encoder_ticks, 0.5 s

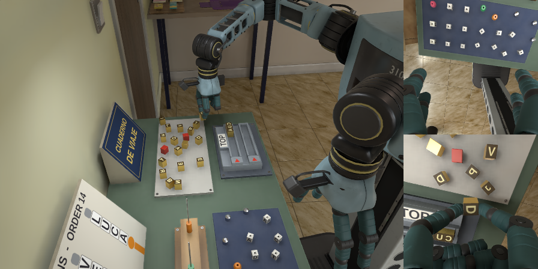R joints 111 72 -120 113 -89 78 -56, 426 -323 954, 0 -1 -100, 11 -99 1, 15, tips 19 -15 131, 19 16 132, -19 -19 81, -19 12 105. L joints 127 69 -109 128 -70 95 -32, 360 241 1091, 0 0 -100, 0 -100 0, 112, tips 19 66 131, 19 -66 131, -19 -66 131, -19 66 131. Torso joints 722. Base. Camera 607 480 1504, -15 -77 -62, -98 21 -3
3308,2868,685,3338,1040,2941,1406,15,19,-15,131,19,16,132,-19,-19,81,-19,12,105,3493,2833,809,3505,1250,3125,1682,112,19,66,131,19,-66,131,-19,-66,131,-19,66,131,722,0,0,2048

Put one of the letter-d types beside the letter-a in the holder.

3307,2795,688,3469,1037,2924,2423,0,19,-10,129,19,7,129,-19,-22,85,-19,20,95,3493,2833,809,3505,1250,3125,1682,112,19,66,131,19,-66,131,-19,-66,131,-19,66,131,722,0,0,2048
